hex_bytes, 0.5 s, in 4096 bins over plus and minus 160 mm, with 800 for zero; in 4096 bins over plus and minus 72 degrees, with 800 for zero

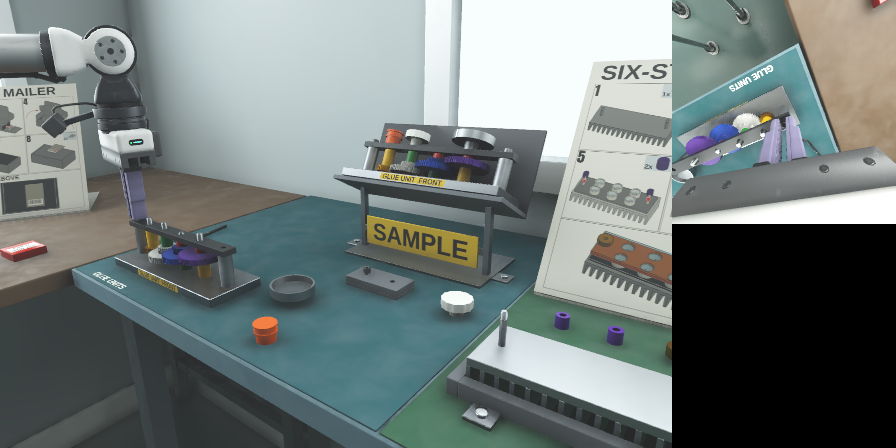R -306 189 699, 0 100 0, -60 0 80, 8. Base. Camera 269, -1 30 95, 100 4 0

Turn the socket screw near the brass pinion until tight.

8008008008058037FACB7800800800
